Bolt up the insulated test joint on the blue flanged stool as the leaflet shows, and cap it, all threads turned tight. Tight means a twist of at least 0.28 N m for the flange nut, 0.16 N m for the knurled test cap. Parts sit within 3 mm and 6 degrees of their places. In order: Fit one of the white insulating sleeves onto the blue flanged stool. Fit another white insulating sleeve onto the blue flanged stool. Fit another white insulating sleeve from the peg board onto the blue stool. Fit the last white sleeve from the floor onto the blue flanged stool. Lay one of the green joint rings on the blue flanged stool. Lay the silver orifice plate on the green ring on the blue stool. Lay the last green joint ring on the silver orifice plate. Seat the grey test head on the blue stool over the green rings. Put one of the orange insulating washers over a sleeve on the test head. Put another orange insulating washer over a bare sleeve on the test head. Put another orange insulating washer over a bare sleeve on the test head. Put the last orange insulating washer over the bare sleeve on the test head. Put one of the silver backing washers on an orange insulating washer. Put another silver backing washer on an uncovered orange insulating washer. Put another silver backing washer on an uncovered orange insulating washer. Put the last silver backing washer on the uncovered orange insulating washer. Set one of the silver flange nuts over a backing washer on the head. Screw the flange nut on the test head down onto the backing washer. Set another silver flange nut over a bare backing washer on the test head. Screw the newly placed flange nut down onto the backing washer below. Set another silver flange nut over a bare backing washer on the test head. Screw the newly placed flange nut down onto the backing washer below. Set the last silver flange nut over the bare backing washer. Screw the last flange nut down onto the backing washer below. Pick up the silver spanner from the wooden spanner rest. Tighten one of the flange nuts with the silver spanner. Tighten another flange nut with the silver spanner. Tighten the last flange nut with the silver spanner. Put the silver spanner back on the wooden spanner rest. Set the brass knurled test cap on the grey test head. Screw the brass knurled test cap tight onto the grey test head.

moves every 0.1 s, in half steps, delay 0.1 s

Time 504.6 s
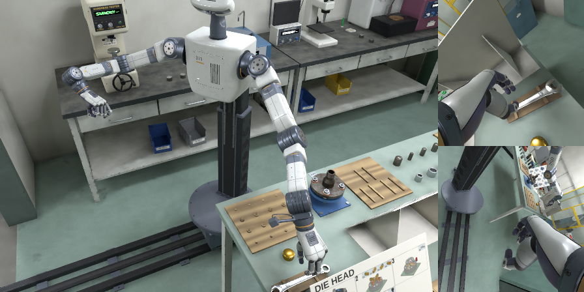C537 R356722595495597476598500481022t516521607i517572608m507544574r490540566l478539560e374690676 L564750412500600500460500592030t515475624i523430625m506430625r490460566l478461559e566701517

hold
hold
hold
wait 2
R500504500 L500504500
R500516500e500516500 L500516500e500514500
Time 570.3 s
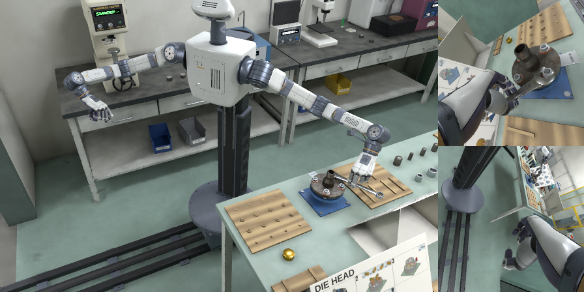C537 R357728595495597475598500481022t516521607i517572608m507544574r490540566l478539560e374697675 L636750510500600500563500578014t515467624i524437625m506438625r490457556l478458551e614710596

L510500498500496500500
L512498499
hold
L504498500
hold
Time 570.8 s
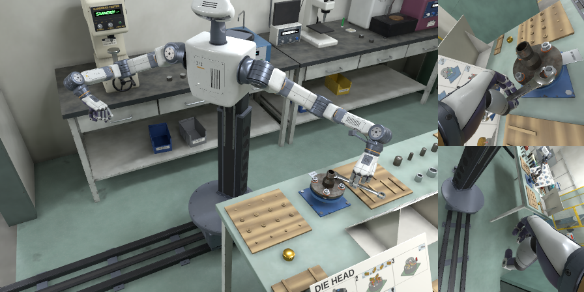C537 R357728595495597475598500481022t516521607i517572608m507544574r490540566l478539560e374697675 L638750509500600500562500578014t516467624i524437625m506438625r490457556l478458551e614709595

hold
L512500499500496500500
L521500501500492500500
L524498514500480500500
L520498527501470498500
L517500539501462498500
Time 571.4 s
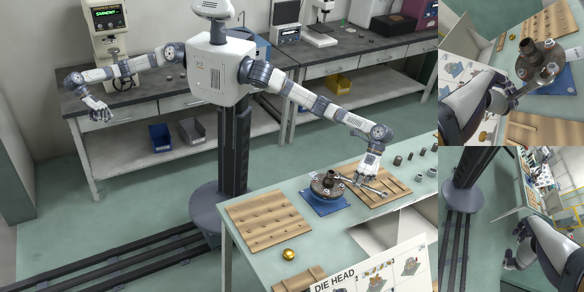C537 R357728595495597475598500481022t516521607i517572608m507544574r490540566l478539560e374697675 L642750511500600500555500583014t515467624i524437625m506437625r490457556l478458551e613710597

L514498540500460500500
L511498541500460500500
L508498539500460500500
L505500540500460500500
L502498541500460500500
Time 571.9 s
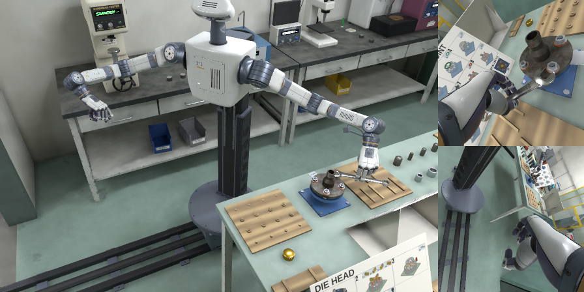C537 R357728595495597475598500480022t516521607i517572608m507544574r490540566l478539560e374697675 L645750520500600500524500597014t515467624i524437625m506437625r490457556l478458551e608713610

L502498543500460500500i498511496
L500500542500460500500
L496500540500462500500
L492500540500462500500
L489498541500460500500
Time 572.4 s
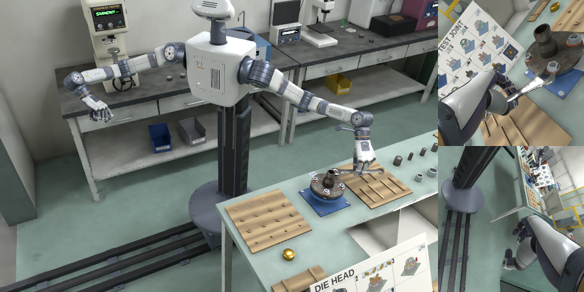C537 R357728595495597475598500480022t516521607i517572608m507544574r490540566l478539560e374697675 L645750531500600500491500600014t515467624i524438625m506438625r490457556l478458551e599717622

L487500540500462500500
L489498532500468500500
L492500521500478500500
L497498512500488500500
hold
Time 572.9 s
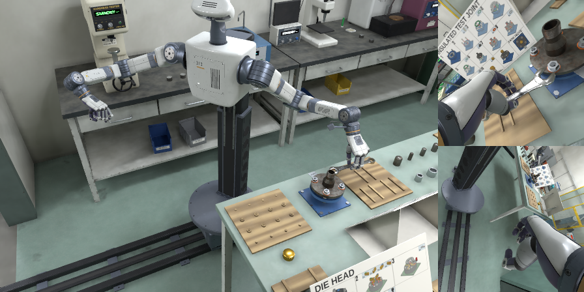C537 R356728595495597475598500480022t516521607i517572608m507544574r490540566l478539560e374697675 L643750538500600500465500594014t515467624i524438625m506437625r490457556l478458551e592720628

hold
hold
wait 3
L495500493500496500500
L488500488
L485498486500496500500
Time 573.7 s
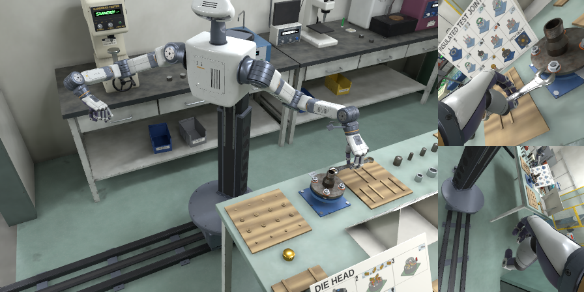C537 R357728595495597475598500480022t516521607i517572608m507544574r490540566l478539560e374697675 L642750538500600500463500593014t515467624i524438625m506438625r490457556l478458551e592720628

L487498489
hold
hold
hold
L495498496
L492498494t504478491m499509496
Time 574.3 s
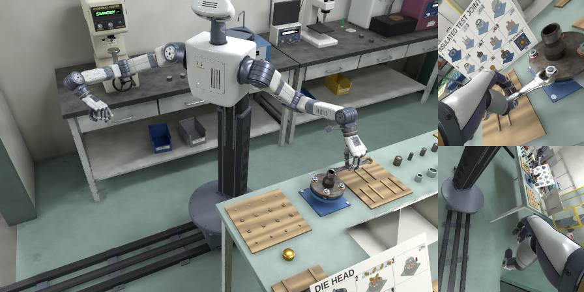C537 R357728595495597475598500481022t516521607i517572608m507544574r490540566l478539560e374697675 L640750536500600500462500593014t515467624i524438625m506437625r490457556l478458551e591721627

L488500492
L490500493
hold
hold
L498498499
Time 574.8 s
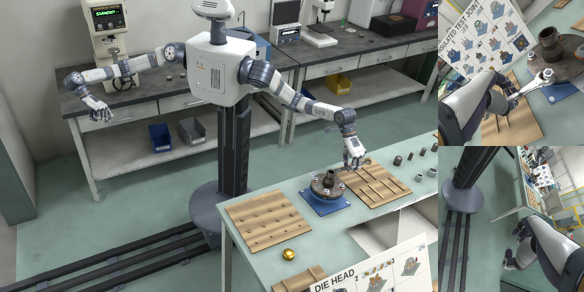C537 R357728595495597475598500481022t516521607i517572608m507544574r490540566l478539560e374697675 L639750535500600500462500593014t515467624i524438625m506438625r490457556l478458551e591721627

hold
hold
L503498488500514500500
L507498477500526500500
L508498479499524502500
L503500490
